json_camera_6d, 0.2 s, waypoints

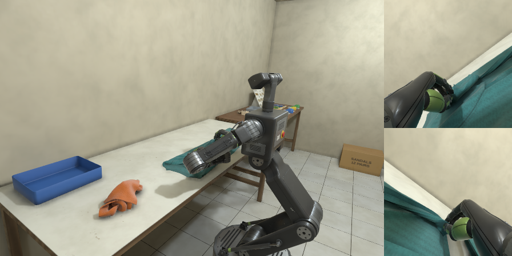R 200 93 1947, -58 59 56, -59 -78 22, 0, tips 16 46 122, 16 61 126, 3 53 124, -13 50 122, -28 52 109. L 23 196 1506, -60 58 55, 58 79 -21, 0, tips 17 -48 121, 25 -58 125, 4 -55 124, -12 -52 122, -28 -54 109. Base. Camera 1438, 5 -96 -27
{"right": {"position": [0.200, 0.093, 1.947], "rotation": [-0.565, 0.203, -0.800, -0.587, -0.780, 0.216], "gripper": 0.000, "thumb": [0.016, 0.046, 0.122], "index": [0.016, 0.061, 0.126], "middle": [0.003, 0.053, 0.124], "ring": [-0.013, 0.050, 0.122], "little": [-0.028, 0.052, 0.109]}, "left": {"position": [0.023, 0.196, 1.506], "rotation": [0.555, -0.194, 0.809, 0.578, 0.789, -0.207], "gripper": 0.000, "thumb": [0.017, -0.048, 0.121], "index": [0.025, -0.058, 0.125], "middle": [0.004, -0.055, 0.124], "ring": [-0.012, -0.052, 0.122], "little": [-0.028, -0.054, 0.109]}, "base": [0.000, 0.000, 0.000]}

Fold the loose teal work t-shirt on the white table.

{"right": {"position": [0.201, 0.094, 1.947], "rotation": [-0.565, 0.203, -0.800, -0.586, -0.780, 0.217], "gripper": 0.000, "thumb": [0.019, 0.071, 0.109], "index": [0.020, 0.038, 0.117], "middle": [0.004, 0.047, 0.121], "ring": [-0.013, 0.051, 0.122], "little": [-0.028, 0.052, 0.109]}, "left": {"position": [0.025, 0.199, 1.507], "rotation": [0.555, -0.194, 0.809, 0.581, 0.786, -0.210], "gripper": 0.000, "thumb": [0.019, -0.070, 0.109], "index": [0.020, -0.040, 0.118], "middle": [0.005, -0.049, 0.121], "ring": [-0.013, -0.052, 0.122], "little": [-0.028, -0.054, 0.109]}, "base": [0.000, 0.000, 0.000]}
